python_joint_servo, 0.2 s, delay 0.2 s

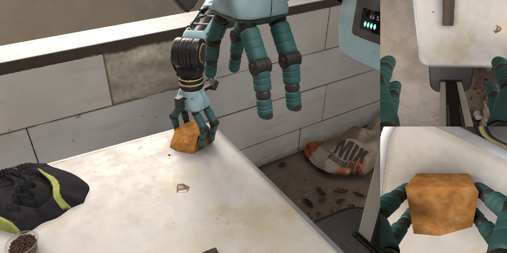R joints 47 73 -70 117 69 -76 -68, 384 -305 28, 0 0 -100, -37 93 0, 69, tips 19 -44 131, 19 42 131, -19 41 131, -19 -44 131. L joints 108 27 -85 89 -74 103 -25, 464 77 336, 0 0 -100, 0 -100 0, 112, tips 19 66 131, 19 -66 131, -19 -66 131, -19 66 131. Torso joints 530. Camera 680 424 516, -31 -80 -51, -92 40 -6
right.servo_j([0.812, 1.275, -1.221, 2.040, 1.205, -1.324, -1.183])
right.gripper.move(0.069)
right.move_thumb(0.019, -0.044, 0.131)
right.move_index(0.019, 0.042, 0.131)
right.move_middle(-0.019, 0.041, 0.131)
right.move_ring(-0.019, -0.044, 0.131)
left.servo_j([1.885, 0.464, -1.479, 1.557, -1.288, 1.802, -0.432])
left.gripper.move(0.112)
left.move_thumb(0.019, 0.066, 0.131)
left.move_index(0.019, -0.066, 0.131)
left.move_middle(-0.019, -0.066, 0.131)
left.move_ring(-0.019, 0.066, 0.131)
torso.move(0.530)

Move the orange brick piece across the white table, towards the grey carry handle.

right.servo_j([0.812, 1.274, -1.222, 2.040, 1.204, -1.326, -1.182])
right.gripper.move(0.091)
right.move_thumb(0.019, -0.053, 0.131)
right.move_index(0.019, 0.054, 0.131)
right.move_middle(-0.019, 0.054, 0.131)
right.move_ring(-0.019, -0.053, 0.131)
